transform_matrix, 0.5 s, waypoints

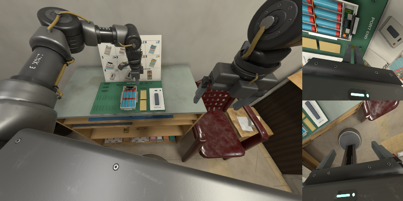R 337 -147 1171, 0 0 -100, 0 -100 0, 110. L 596 211 944, 1 0 -100, 97 25 1, 10. Base. Camera 121 15 1430, 57 12 -81, 21 -98 0
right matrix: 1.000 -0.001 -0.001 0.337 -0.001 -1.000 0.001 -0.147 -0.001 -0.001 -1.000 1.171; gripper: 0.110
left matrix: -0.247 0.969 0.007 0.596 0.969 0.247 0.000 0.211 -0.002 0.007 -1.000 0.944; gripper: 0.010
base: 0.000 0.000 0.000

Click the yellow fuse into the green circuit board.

right matrix: 1.000 -0.001 -0.001 0.337 -0.001 -1.000 0.000 -0.146 -0.001 0.000 -1.000 1.171
left matrix: -0.246 0.969 0.002 0.546 0.969 0.246 -0.001 0.283 -0.001 0.002 -1.000 0.938; gripper: 0.000
